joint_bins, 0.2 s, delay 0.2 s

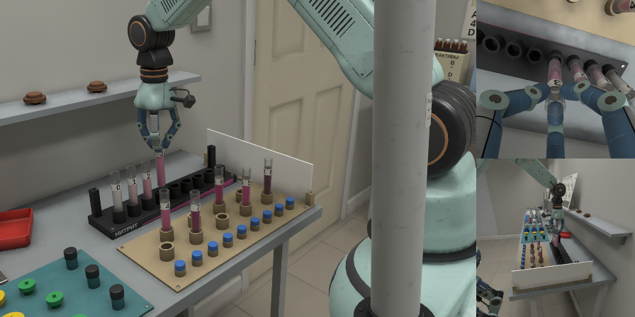R joints -5 34 85 -1 53 -71, 551 45 169, 0 0 -100, 25 97 0, 13, tips 0 -15 146, 12 7 146, -13 7 146. Torso joints 282. Base. Camera -225 615 546, 62 -67 -40, -73 -68 1

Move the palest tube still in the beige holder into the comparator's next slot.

128 132 130 128 123 128 1 128 128 128 128 128 128 128 128 128 128 128 128 128
